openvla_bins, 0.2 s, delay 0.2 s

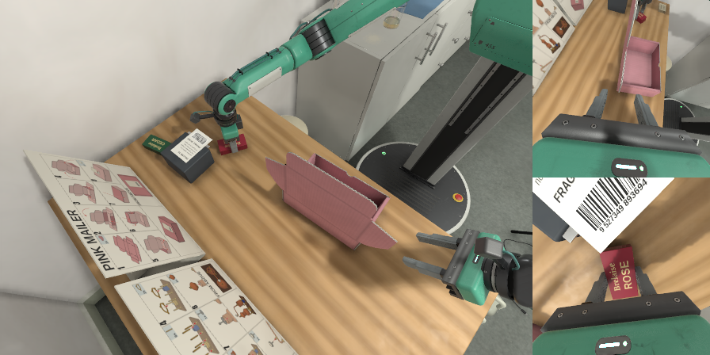R -116 -120 937, 5 48 88, -28 -84 47, 50. L 299 144 538, -50 -4 87, 63 -71 33, 50. Base. Camera 770, -6 -49 -87

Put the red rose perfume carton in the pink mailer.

140 115 103 128 128 128 104 128 128 128 128 128 128 117 128 128 128
